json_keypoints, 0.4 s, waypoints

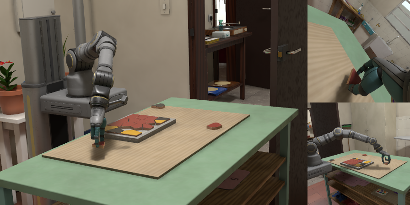R 500 -457 59, 0 -2 -100, 31 -95 2, 19, tips 13 16 104, 13 59 105, 5 36 57. Base. Camera 1461 -1658 552, -51 83 -23, 85 52 -4
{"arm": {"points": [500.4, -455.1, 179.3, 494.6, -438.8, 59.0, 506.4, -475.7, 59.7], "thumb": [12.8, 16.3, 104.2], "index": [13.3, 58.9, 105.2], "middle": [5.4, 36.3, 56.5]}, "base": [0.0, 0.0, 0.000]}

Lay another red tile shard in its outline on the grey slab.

{"arm": {"points": [502.2, -314.1, 197.4, 501.1, -304.3, 77.2, 503.4, -328.5, 77.7], "thumb": [13.7, 27.5, 102.3], "index": [14.5, 48.4, 102.8], "middle": [5.4, 37.3, 53.2]}, "base": [0.0, 0.7, 0.000]}
